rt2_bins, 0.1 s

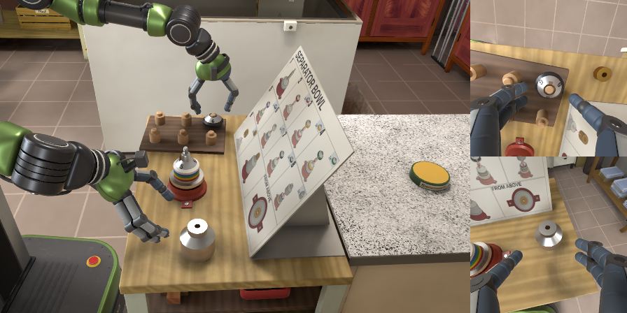R 506 -216 95, 68 0 -73, 1 -100 0, 81, tips 0 -50 145, 12 49 146, -12 49 146. L 558 213 72, 0 0 -100, 99 14 0, 63, tips 0 40 145, 12 -40 147, -12 -40 147. Base. Camera 647 -744 651, -2 79 -61, 100 5 4

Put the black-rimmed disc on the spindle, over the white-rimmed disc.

0 128 128 128 128 128 128 91 128 128 128 128 128 128 128 128 128 128 128 128 128 128 128 127 128 128 128 128 128 128 128 128 128 128 128 128
